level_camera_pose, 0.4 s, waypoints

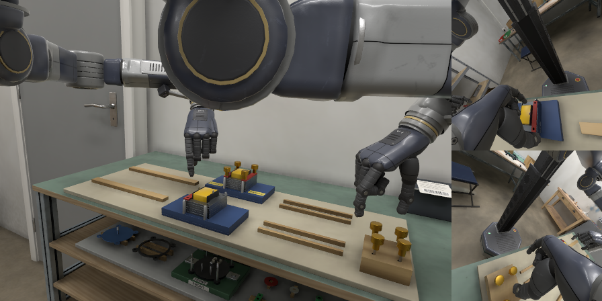R 274 199 465, 0 100 0, -98 0 -21, 46, tips 15 5 124, 15 88 125, 6 44 74, -10 40 66, -22 39 59. L -70 201 683, 0 100 0, -2 0 100, 45, tips 15 -6 125, 15 -88 125, 6 -43 74, -10 -40 66, -21 -39 60. Base. Camera 329, 1 23 97, 100 -4 0
R568550366500600500402500479046t500500500i500500500m500500500r500500500l500500500 L483550421500600500498500600045t500500500i500500500m500500500r500500500l500500500 B500500500

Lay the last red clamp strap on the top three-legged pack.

R568550366500600500402500479045m500500501l501500500 L484551425500600500430500571045
